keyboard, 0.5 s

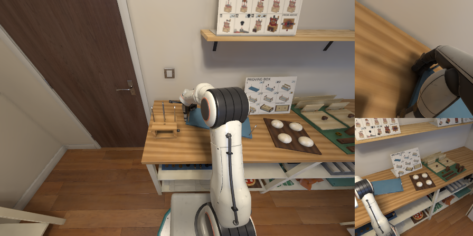R 81 662 733, 5 100 0, 21 -1 98, 110, tips 22 1 177, 34 133 178, 10 132 178, -14 57 94, -31 56 85. Base. Head 0 44. Camera 1563, 0 70 72, 100 0 0

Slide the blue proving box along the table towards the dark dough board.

> d31 s10 x3 thumb 4 4 2 index 0 -2 1 middle 1 -2 -1 ring 0 0 -2 little 0 0 -1
